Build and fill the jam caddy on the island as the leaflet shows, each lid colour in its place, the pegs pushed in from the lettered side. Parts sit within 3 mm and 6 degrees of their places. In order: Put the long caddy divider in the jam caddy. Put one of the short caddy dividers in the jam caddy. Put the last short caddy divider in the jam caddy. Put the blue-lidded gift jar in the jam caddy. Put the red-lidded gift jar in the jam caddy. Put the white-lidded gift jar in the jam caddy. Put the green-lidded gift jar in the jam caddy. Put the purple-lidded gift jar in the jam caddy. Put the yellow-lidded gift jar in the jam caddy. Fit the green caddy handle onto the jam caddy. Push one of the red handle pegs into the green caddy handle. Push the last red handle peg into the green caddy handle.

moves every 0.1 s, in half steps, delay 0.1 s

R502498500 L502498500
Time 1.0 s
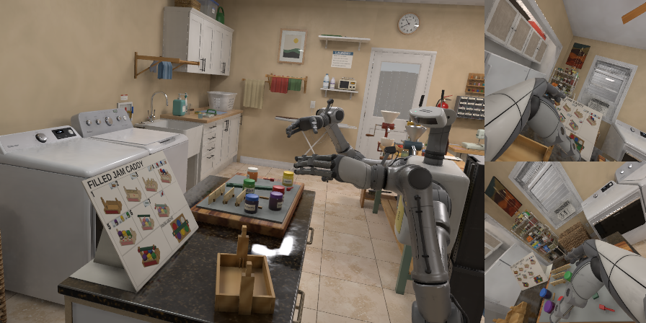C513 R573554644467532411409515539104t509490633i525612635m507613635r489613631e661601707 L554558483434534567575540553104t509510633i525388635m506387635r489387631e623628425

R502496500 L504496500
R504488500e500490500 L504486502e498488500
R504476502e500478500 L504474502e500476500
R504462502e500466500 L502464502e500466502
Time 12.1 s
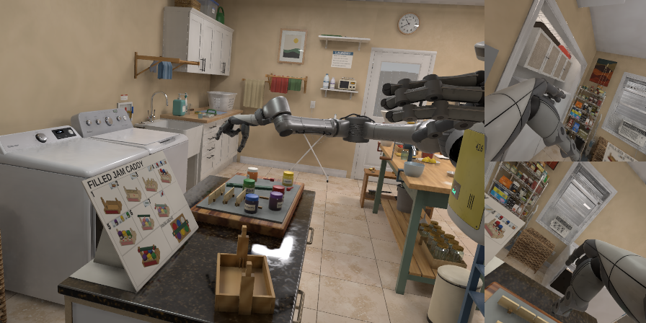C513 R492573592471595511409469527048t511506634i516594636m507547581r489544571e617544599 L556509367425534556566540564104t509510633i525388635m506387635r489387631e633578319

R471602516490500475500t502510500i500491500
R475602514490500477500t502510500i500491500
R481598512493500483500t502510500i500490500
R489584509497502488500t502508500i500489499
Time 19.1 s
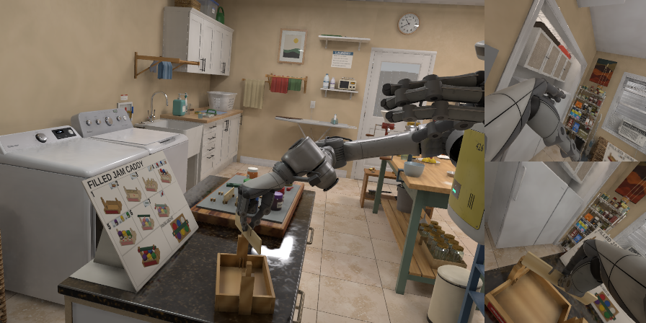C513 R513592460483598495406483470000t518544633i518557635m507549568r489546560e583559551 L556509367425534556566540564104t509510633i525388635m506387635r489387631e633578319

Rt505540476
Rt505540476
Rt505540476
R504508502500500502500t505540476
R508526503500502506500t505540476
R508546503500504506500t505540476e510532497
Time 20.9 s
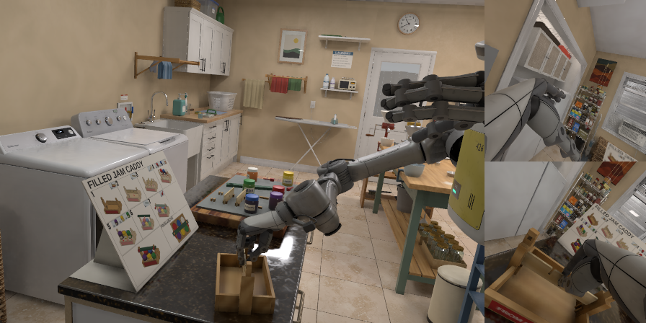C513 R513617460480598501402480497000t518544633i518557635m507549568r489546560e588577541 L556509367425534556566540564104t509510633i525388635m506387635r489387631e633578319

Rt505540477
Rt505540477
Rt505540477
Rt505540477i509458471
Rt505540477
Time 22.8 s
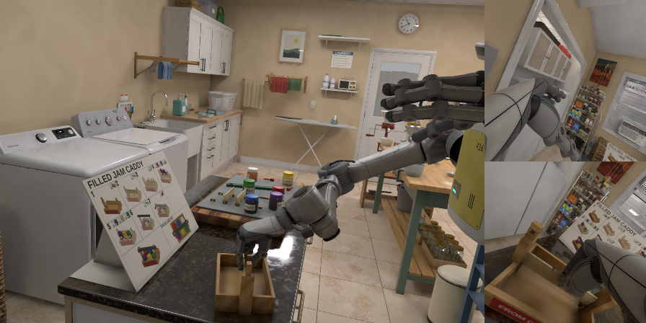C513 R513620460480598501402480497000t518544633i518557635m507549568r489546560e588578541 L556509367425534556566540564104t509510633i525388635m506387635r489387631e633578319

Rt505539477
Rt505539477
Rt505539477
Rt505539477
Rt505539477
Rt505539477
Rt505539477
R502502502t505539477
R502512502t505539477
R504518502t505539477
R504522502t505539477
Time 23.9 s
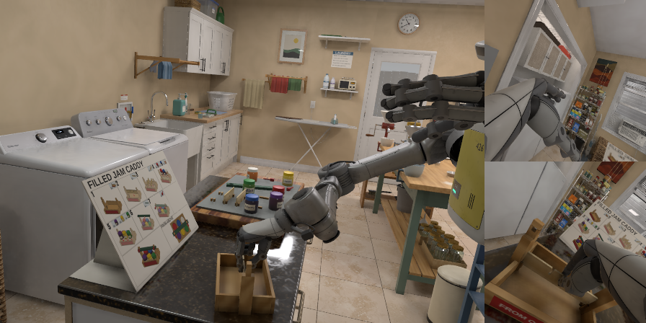C513 R513622460480598502402480497000t518544633i518557635m507549568r489546560e589579541 L556509367425534556566540564104t509510633i525388635m506387635r489387631e633578319

R502520502t505539477
R502516502t505539477
R502508502t504539477
Rt504539477
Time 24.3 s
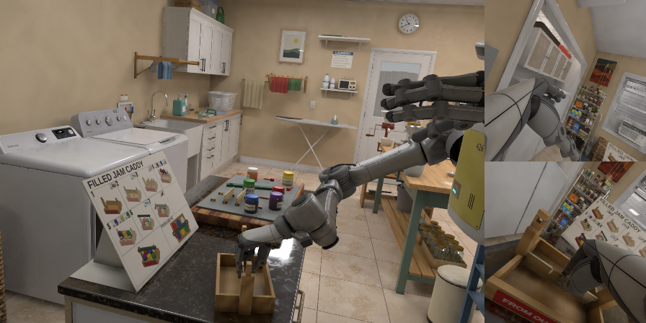C513 R513626460480598501402480497000t518544633i518557635m507549568r489546560e590581540 L556509367425534556566540564104t509510633i525388635m506387635r489387631e633578319

R502500502t504539477
Rt504539477
Rt504539477
Rt502523490i505474487
R504500502t500502499i500497499
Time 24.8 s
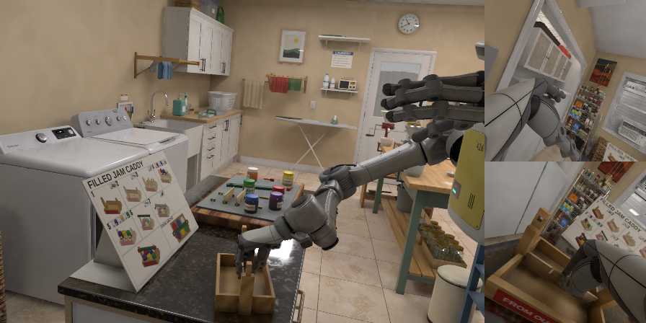C513 R513626460480598501402480497000t518544633i518557635m507549568r489546560e590581540 L556509367425534556566540564104t509510633i525388635m506387635r489387631e633578319

Rt500499500i500501500
hold
Ri500500499
R502500502t500499500i500500499
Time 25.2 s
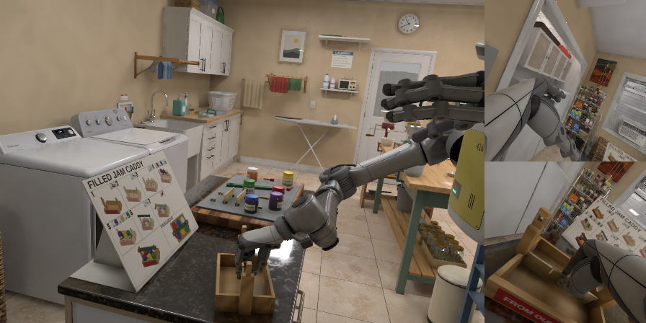C513 R514627460480598501402480497000t517542633i518560635m507549568r489546560e590581540 L556509367425534556566540564104t509510633i525388635m506387635r489387631e633578319

Rt500496500i500504500
Rt498491500i499509500m500498504r500498505
Rt498487500i499514500m500497505r500497507
Rt498491500i498509500m500499508r500498508
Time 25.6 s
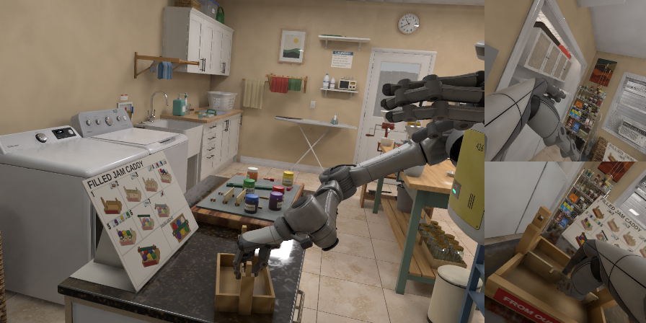C513 R513627460480598501402480497007t516534634i517568635m507547571r489544564e590582540 L556509367425534556566540564104t509510633i525388635m506387635r489387631e633578319

Rt499495501m500500506r500499506
Rm500500504r500500504
R502486502m500500502
R502468502m500500502
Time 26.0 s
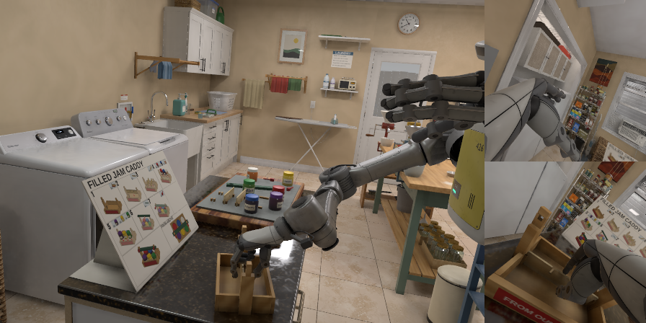C513 R513626460480598501402480497015t515529635i516573635m507546577r489543570e590581540 L556509367425534556566540564104t509510633i525388635m506387635r489387631e633578319

R502444502m500500502r500500501e482470503
R502422502m500500502e478458506
R502404504m499501502e476452506
R503394508500500502500e477448508
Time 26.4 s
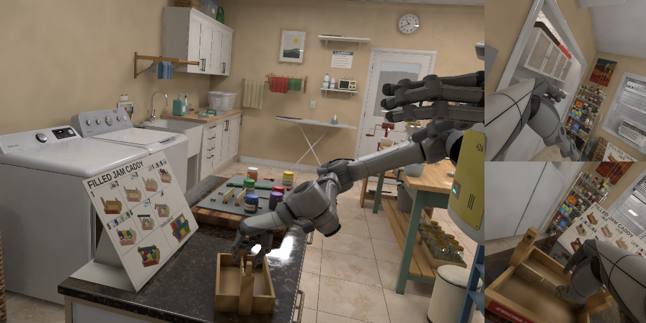C513 R513612461480598501402480497014t515529635i516573635m507546579r489543571e587574542 L556509367425534556566540564104t509510633i525388635m506387635r489387631e633578319

R500396528500502506500
R496404550499504510500
R494430579499506516500
R494460599500506522500e526492578
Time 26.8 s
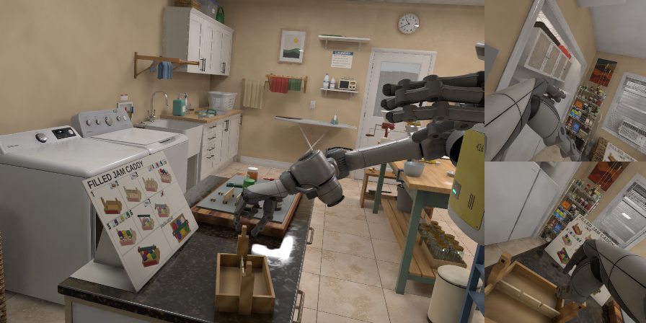C513 R512592472471596501404471500015t515529635i516573635m506547580r489543571e586567551 L556509367425534556566540564104t509510633i525388635m506387635r489387631e633578319

R493482613498508522500e539504587
R491492615498508522500e547510584
R489498615498508520500e553514580
R489498613497506518500e554510574
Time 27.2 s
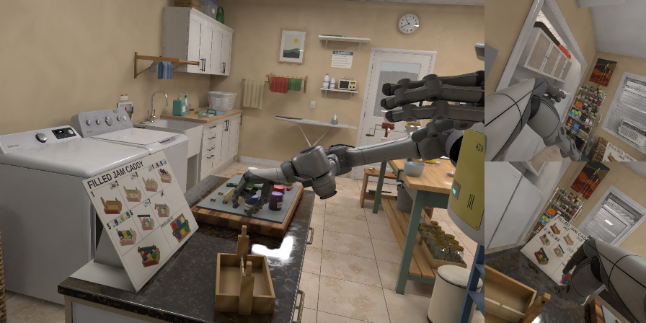C513 R509590495457590502410457506015t515529635i516573635m506547580r489543571e595568568 L556509367425534556566540564104t509510633i525388635m506387635r489387631e633578319

R489500613497508514500e556508572
R489500613497508512500e555504566
R489502613497508508500e553498560
R489502615496508504500e551490556
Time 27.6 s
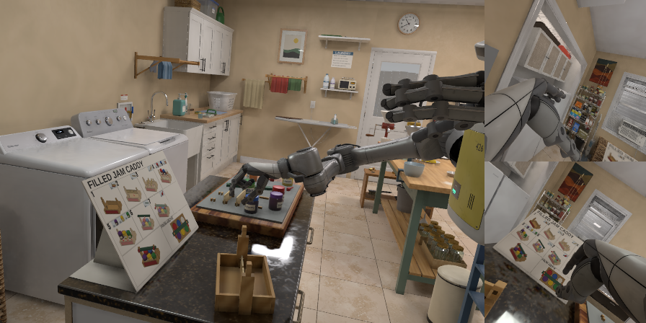C513 R506590515451587502414451511015t515529635i516573635m506547580r489543571e607569583 L556509367425534556566540564104t509510633i525388635m506387635r489387631e633578319

R487502615496508498500e546482552
R487504613496508494500e540476547
R485504614495508490500e531466542
R485504614497508486500
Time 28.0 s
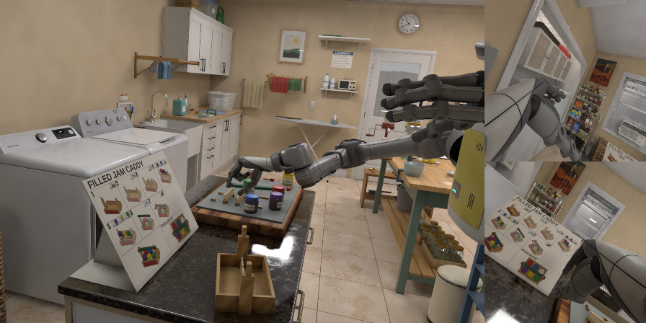C513 R503592539454589502413454517015t515529635i516573635m506547580r489543571e615564593 L556509367425534556566540564104t509510633i525388635m506387635r489387631e633579319

R485504614496508480500
R485506614496508476500
R483506614498508470500
R483508612497508468500
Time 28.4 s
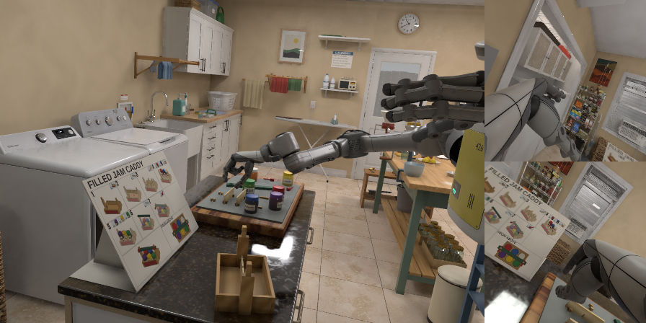C513 R500594562470595502407470523015t515529635i516573635m506547580r489543571e618554598 L556509367425534556566540564104t509510633i525388635m506387635r489387631e633579319

R483514608497508466500e476442496
R484526600497508466500
R488536579500506472500
R494548553501504482500
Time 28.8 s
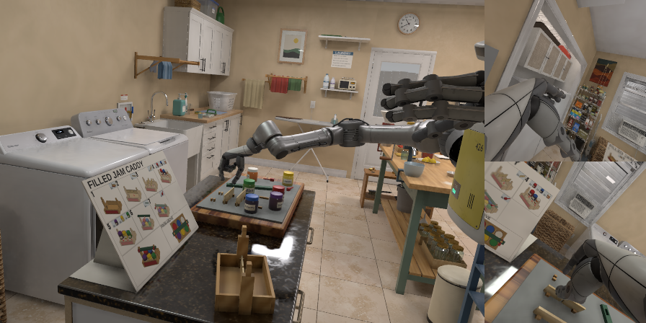C513 R497599582493600501404493528015t515529635i516573635m506547580r489543571e612545596 L556509367425534556566540564104t509510633i525388635m506387635r489387631e633579319

R498544526501502492500
R501532512
R502516502
R504506500
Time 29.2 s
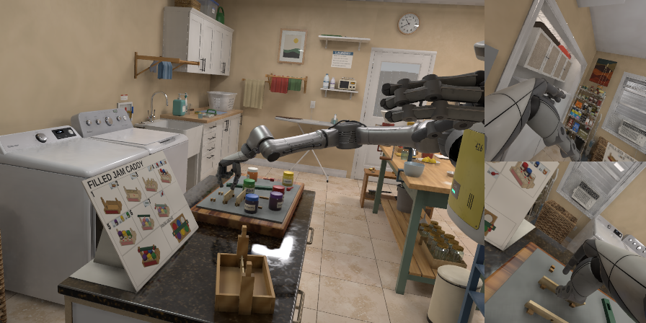C513 R496606586496600501404496528015t515529635i516573635m506547580r489543571e610548594 L556509367425534556566540564104t509510633i525388635m506387635r489387631e633579319

hold
hold
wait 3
R504500500
hold
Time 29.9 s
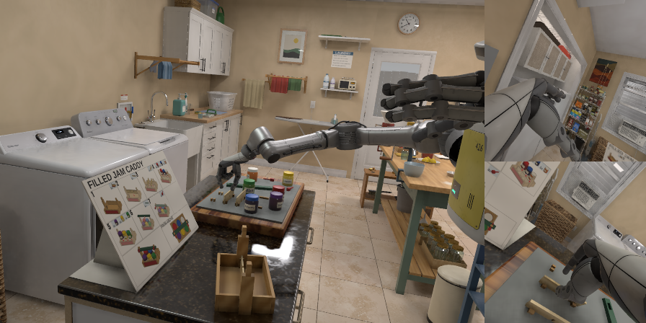C513 R496607585496600501404496528015t515529635i516573635m506547580r489543571e611548594 L556509367425534556566540564104t509510633i525388635m506387635r489387631e633579319

hold
hold
R502514500t500504500
R504530500t501506500i500496501
R504536500t501506500
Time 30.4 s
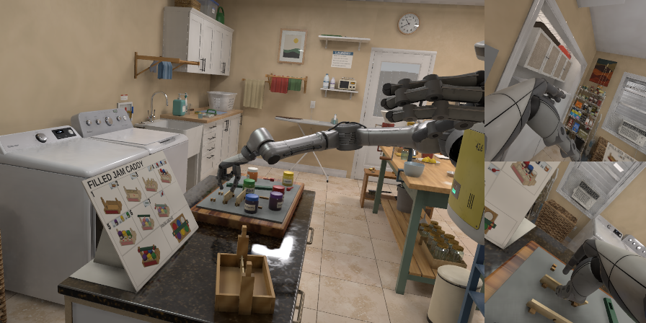C513 R496610585496600501404496528012t515532635i516572635m506547580r489543571e610550593 L556509367425534556566540564104t509510633i525388635m506387635r489387631e633579319

R502528500t501506500i501495500
Rt501505500i501494500
R504504502t501505500i501493500
R504498502500502500500t501505500i500494500
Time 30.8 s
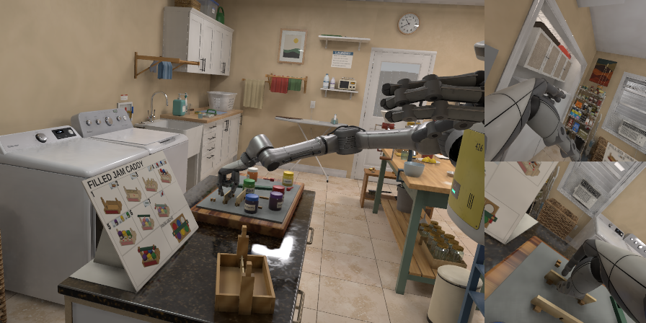C513 R496614585496600501404496529000t517539635i517564636m506547580r489543571e610553593 L556509367425534556566540564104t509510633i525388635m506387635r489387631e633579319

Rt501505500i501493500
Rt501505500i501493500
Rt501505500i501493500
Rt502516494i503482493m500500499r500500499
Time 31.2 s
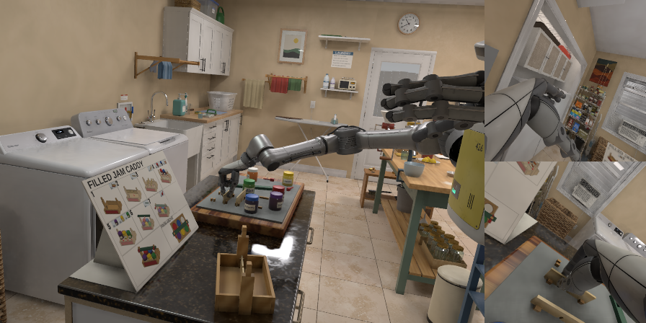C513 R496614585496600501404496529000t517542635i518560637m506547580r489543571e610553593 L556509367425534556566540564104t509510633i525388635m506387635r489387631e633579319

Rt504533483i506467481m501500497r500500497
R502496502t507546471i509458470
R502482500t507546471i509461471m500500497r500500497
R504462500500498500500t507545472i510456470m500500497r500500497e496474504
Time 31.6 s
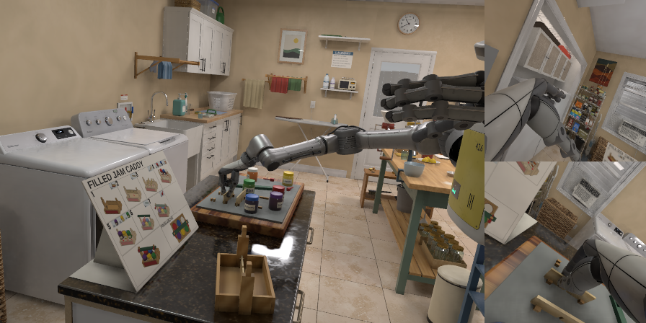C513 R496613585497600501404496529000t518546634i518558636m507547577r489543568e610552593 L556509367425534556566540564104t509510633i525388635m506387635r489387631e633579319

R504436498t506543474i510455470m500500497r500500497
R505418490500496500500t506541475m500500497r500500497
R507410467500486500500t505540476i511452469m500500497r500501497
R511418443500476500500t505539476i511451468m500500497r500501497
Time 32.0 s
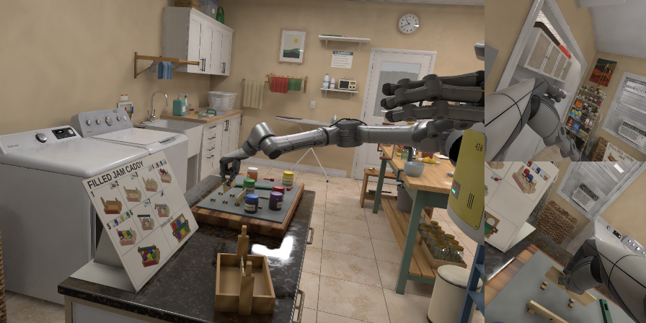C513 R497598582496600501403496525000t518548633i517561636m507547573r489544564e611544595 L556509367425534556566540564104t509510633i525388635m506387635r489387631e633579319

R516442424500468500500t505539476m500500497r500501497
R517468410498464500500t505539476m500500497e498478500
R518488406498460500500t505538476m500500497r500501498
R518494406498460500500t504538477m500501498
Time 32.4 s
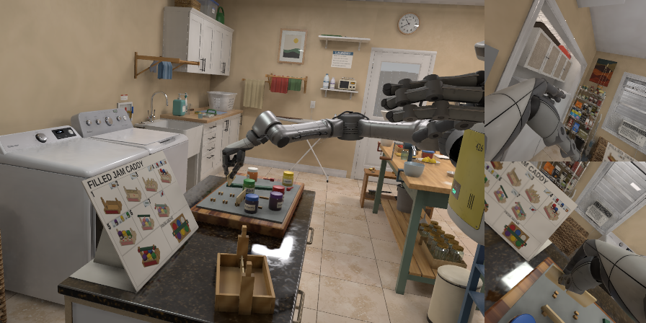C513 R500590565495600501400495501000t518548633i517561636m507547570r489545561e611539596 L556509367425534556566540564104t509510633i525388635m506387635r489387631e633579319

R520498406498460500500t504538477i511450467m500501498r500502499
R518496404498460500500t504538477m500501499
R518496404498460500500t504538477
R518496404498460500500t504538477
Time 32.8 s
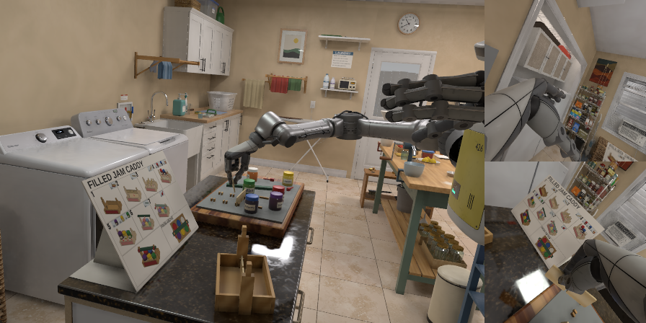C513 R504590543495600499405495469000t518548633i517561636m507548568r489547560e609539594 L556509367425534556566540564104t509510633i525388635m506387635r489387631e633579319

R518496406498460500500t504538477e474496478
R518496406498460502500t504538477e472494476
R520496406498462502500t504538477
R521498408498462500500t504538477
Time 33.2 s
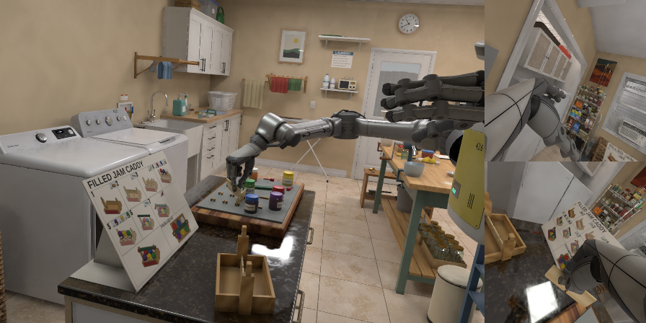C513 R507589526495600497415494447000t518548633i517561636m507549568r489547560e604538590 L556509367425534556566540564104t509510633i525388635m506387635r489387631e633579319

R519494408498460500500t504538477
R519496408498460500500t504538477
R519496408498462500500t504538477i511450466
R518496406498462500500t504538477
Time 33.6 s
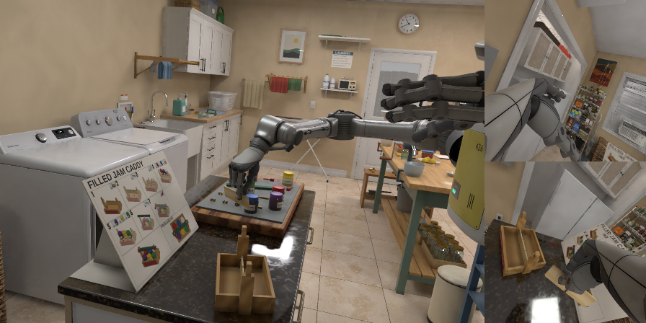C513 R510589504496600495436493424000t518548633i517561636m507549568r489547560e597539583 L556509367425534556566540564104t509510633i525388635m506387635r489387631e633578319

R518494406498460500500t503538477
R518496406498460500500t503538477e459498445
R519496408498462500500t503538477
R519494408498462500500t503538478
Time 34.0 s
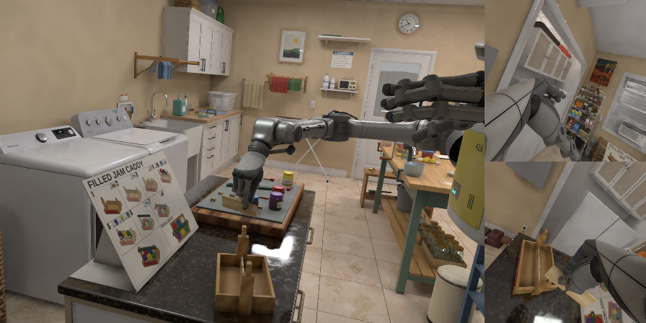C513 R513589486497600493456493410000t518548633i517561636m507549568r489547560e589539572 L556509367425534556566540564104t509510633i525388635m506387635r489387631e633578319

R518494406498462500500t503538478
R518496406498460502500t503538478
R519500408498462502500t503538477
R519508412498464500500t503538477
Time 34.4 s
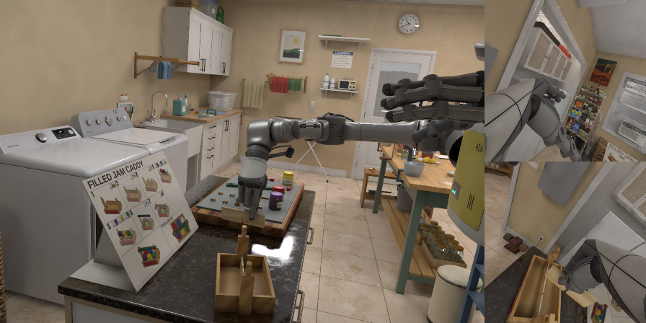C513 R517588467498600492483492402000t518548633i517561636m507549568r489547560e582541558 L556509367425534556566540564104t509510633i525388635m506387635r489387631e633578319

R516530422498468500500t503538478
R513554435500472500500t503538478e480530421
R511572459500482500500t503537478e489538443
R508578479500490500500t503538478e499542462
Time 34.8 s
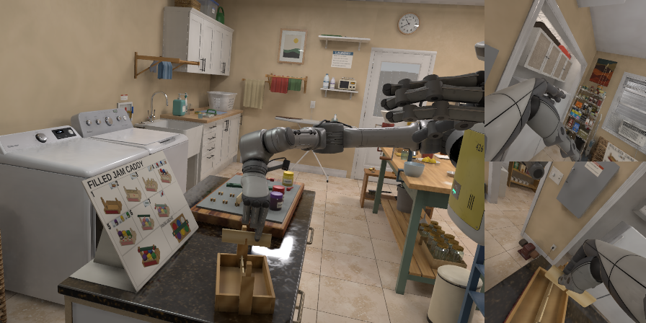C513 R519598453501600491502491400000t518548633i517561636m507549568r489547560e578547543 L556509366425534556566540564104t509510633i525388635m506387635r489387631e633578319

R506578496t503538477e504548476
R502564500498500502500t503537477e505538484
R504548502t502537477i511449465
R504530502t502537478
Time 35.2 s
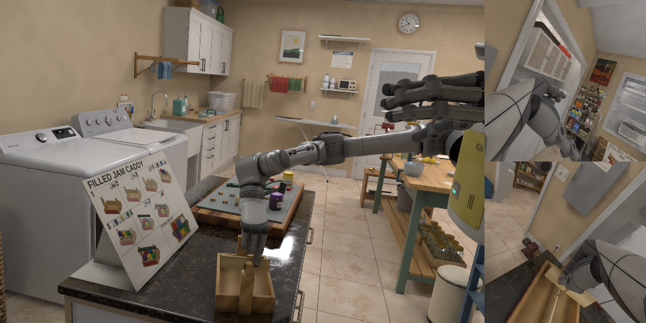C513 R519612452501600491504491401000t518548633i517561636m507549568r489547560e579555541 L556509367425534556566540564104t509510633i525388635m506387635r489387631e633578319

R502512502t502537478
Rt502537478
Rt502537478
Rt502537478
R504498502t502537478
Rt502537478
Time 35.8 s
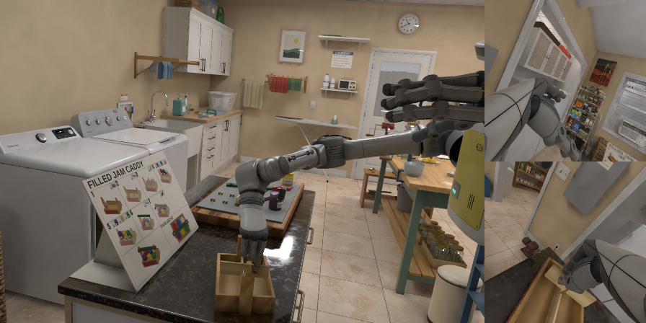C513 R519614452500600491504491400000t518548633i518561636m507549568r489547560e579556540 L556509367425534556566540564104t509510633i525388635m506387635r489387631e633578319

Rt502537478
Rt502537479
Rt502537479
R504498502500498500500t502537478
R504500502498496500500t502537478
R504502502498494500500t502537478
R502502504498494500500t502537478
R502502504498496500500t501537478
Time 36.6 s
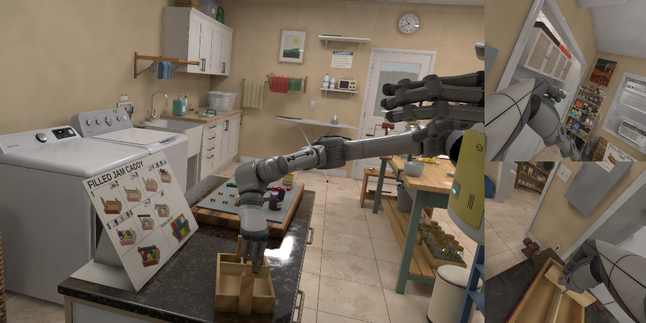C513 R519615452501599490507490401000t518548633i518561636m507549568r489547560e579557540 L556509367425534556566540564104t509510633i525388635m506387635r489387631e633578319

R504502504498496500500t501537478
R504502504496494500500t501537478i511449464
R504500504t501537478
R502500504498496500500t501537478
